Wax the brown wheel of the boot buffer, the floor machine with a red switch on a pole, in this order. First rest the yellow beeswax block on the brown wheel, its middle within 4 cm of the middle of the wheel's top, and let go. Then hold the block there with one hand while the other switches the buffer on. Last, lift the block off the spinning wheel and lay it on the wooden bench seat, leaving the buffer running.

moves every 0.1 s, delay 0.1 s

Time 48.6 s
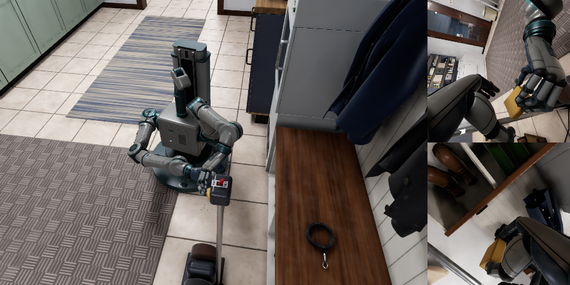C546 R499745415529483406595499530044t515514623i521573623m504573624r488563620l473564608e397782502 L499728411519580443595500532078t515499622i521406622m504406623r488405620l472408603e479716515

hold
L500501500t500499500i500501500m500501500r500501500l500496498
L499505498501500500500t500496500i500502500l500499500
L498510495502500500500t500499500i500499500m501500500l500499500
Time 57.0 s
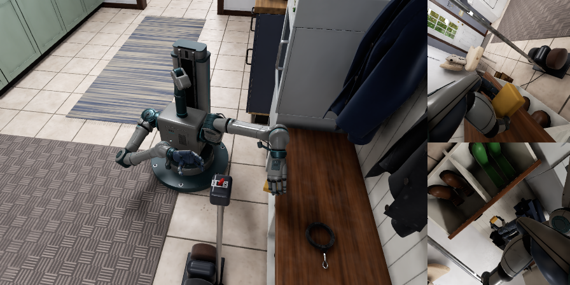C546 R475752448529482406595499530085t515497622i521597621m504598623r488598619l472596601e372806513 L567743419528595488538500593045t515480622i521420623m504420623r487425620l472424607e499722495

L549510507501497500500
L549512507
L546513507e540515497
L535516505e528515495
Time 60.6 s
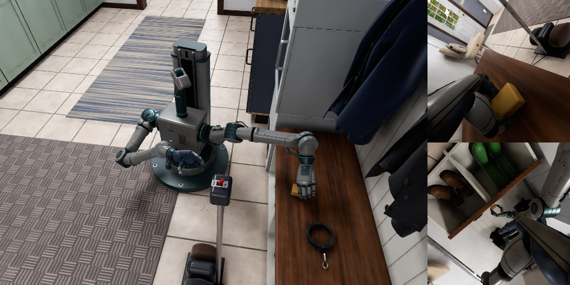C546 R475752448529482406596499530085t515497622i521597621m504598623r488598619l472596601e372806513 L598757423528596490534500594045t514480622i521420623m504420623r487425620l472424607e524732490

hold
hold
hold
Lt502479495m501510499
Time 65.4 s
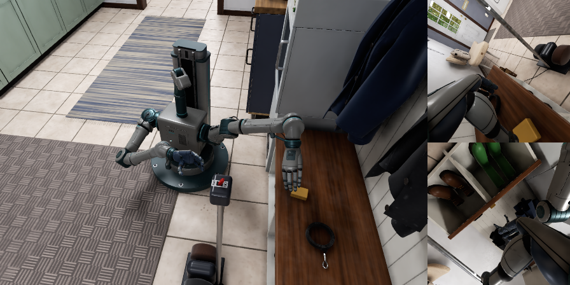C546 R475752448529482406596499530085t515497622i521597621m504598623r488598619l472596601e372806513 L577730421528596490534500594093t515510622i521396619m504395623r487394619l472398598e518727492

hold
hold
hold
hold
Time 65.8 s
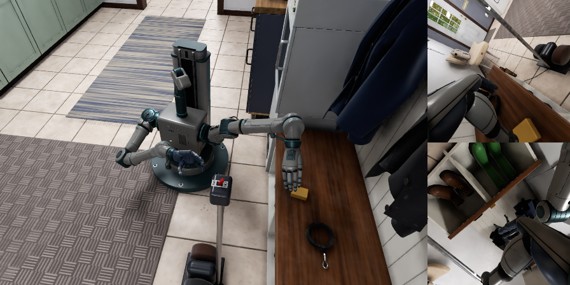C546 R475752448529482406596499530085t515497622i521597621m504598623r488598619l472596601e372806513 L577730421528596490534500594093t515510622i521396619m504395623r487394619l472398598e518727492

hold
hold
hold
hold
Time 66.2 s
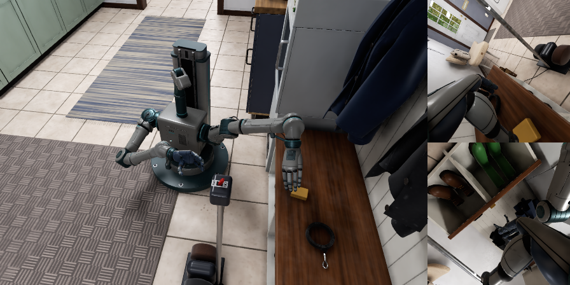C546 R475752448529482406596499530085t515497622i521597621m504598623r488598619l472596601e372806513 L577730421528596490534500594093t515510622i521396619m504395623r487394619l472398598e518727492

hold
hold
hold
hold
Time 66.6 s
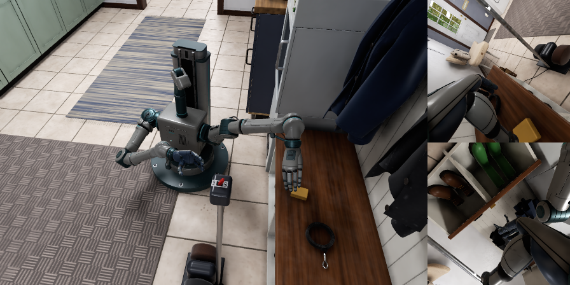C546 R475752448529482406596499530085t515497622i521597621m504598623r488598619l472596601e372806513 L577730421528596490534500594093t515510622i521396619m504395623r487394619l472398598e518727492

hold
hold
hold
hold
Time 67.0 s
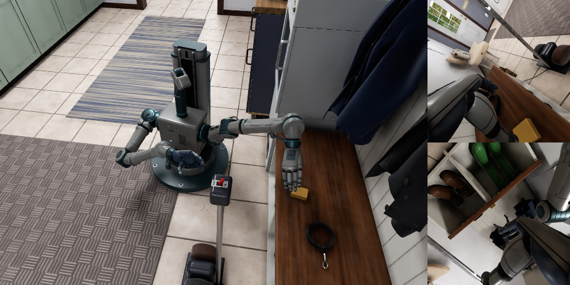C546 R475752448529482406596499530085t515497622i521597621m504598623r488598619l472596601e372806513 L577730421528596490534500594093t515510622i521396619m504395623r487394619l472398598e518727492

hold
hold
hold
hold
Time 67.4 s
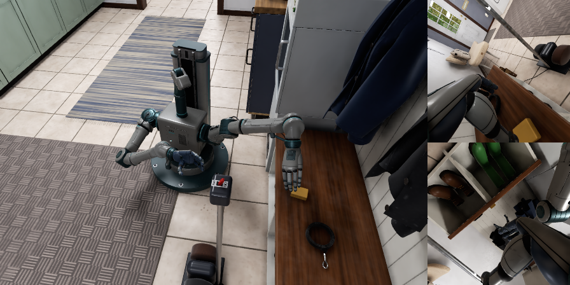C546 R475752448529482406596499530085t515497622i521597621m504598623r488598619l472596601e372806513 L577730421528596490534500594093t515510622i521396619m504395623r487394619l472398598e518727492

hold
hold
hold
hold
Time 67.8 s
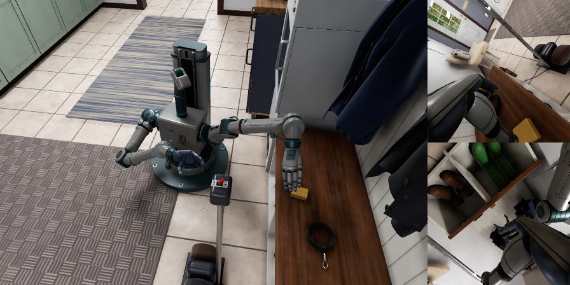C546 R475752448529482406596499530085t515497622i521597621m504598623r488598619l472596601e372806513 L577730421528596490534500594093t515510622i521396619m504395623r487394619l472398598e518727492

hold
hold
hold
hold
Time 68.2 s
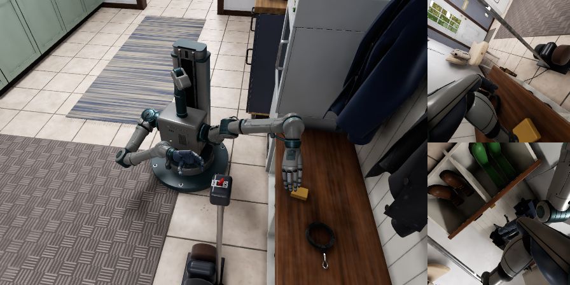C546 R475752448529482406596499530085t515497622i521597621m504598623r488598619l472596601e372806513 L577730421528596490534500594093t515510622i521396619m504395623r487394619l472398598e518727492

hold
hold
hold
hold
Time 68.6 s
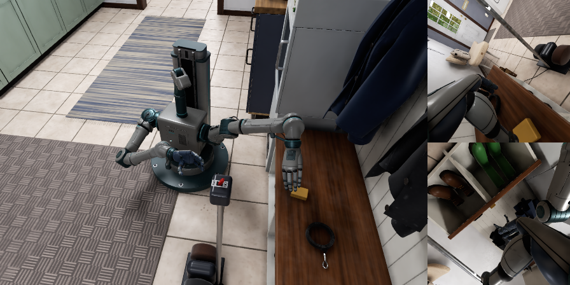C546 R475752448529482406596499530085t515497622i521597621m504598623r488598619l472596601e372806513 L577730421528596490534500594093t515510622i521396619m504395623r487394619l472398598e518727492

hold
hold
hold
hold
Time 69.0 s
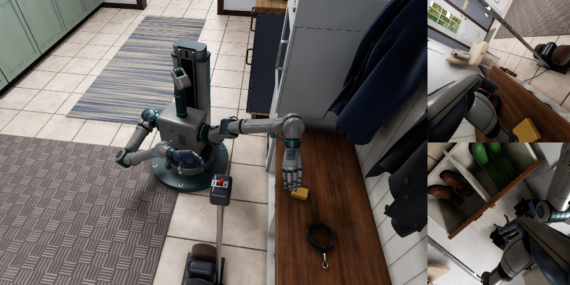C546 R475752448529482406596499530085t515497622i521597621m504598623r488598619l472596601e372806513 L577730421528596490534500594093t515510622i521396619m504395623r487394619l472398598e518727492

hold
hold
hold
hold
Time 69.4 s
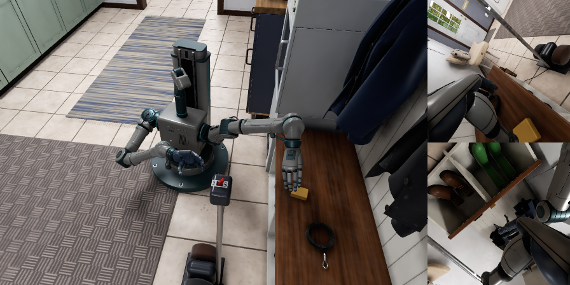C546 R475752448529482406596499530085t515497622i521597621m504598623r488598619l472596601e372806513 L577730421528596490534500594093t515510622i521396619m504395623r487394619l472398598e518727492

hold
hold
hold
hold
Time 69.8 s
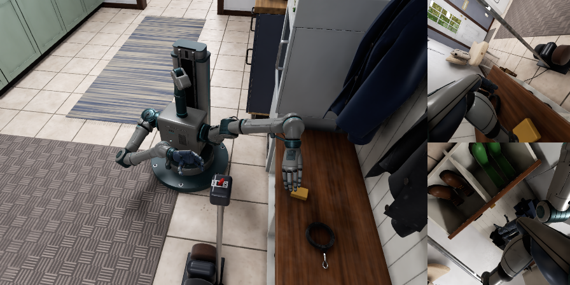C546 R475752448529482406596499530085t515497622i521597621m504598623r488598619l472596601e372806513 L577730421528596490534500594093t515510622i521396619m504395623r487394619l472398598e518727492

hold
hold
hold
hold
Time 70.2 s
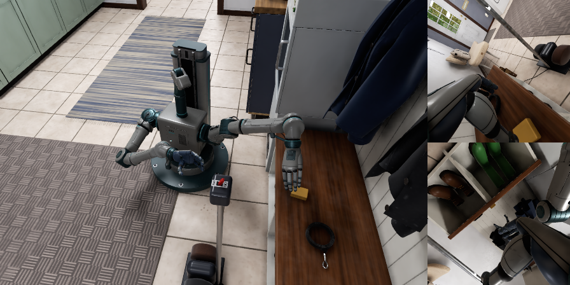C546 R475752448529482406596499530085t515497622i521597621m504598623r488598619l472596601e372806513 L577730421528596490534500594093t515510622i521396619m504395623r487394619l472398598e518727492

hold
hold
hold
hold
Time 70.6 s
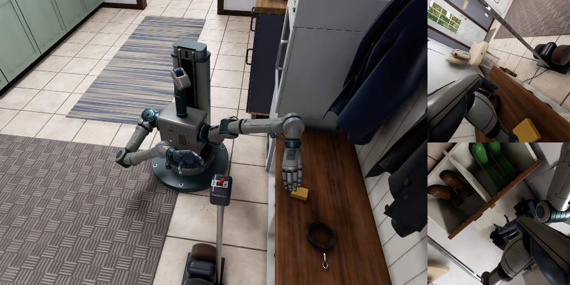C546 R475752448529482406596499530085t515497622i521597621m504598623r488598619l472596601e372806513 L577730421528596490534500594093t515510622i521396619m504395623r487394619l472398598e518727492

done
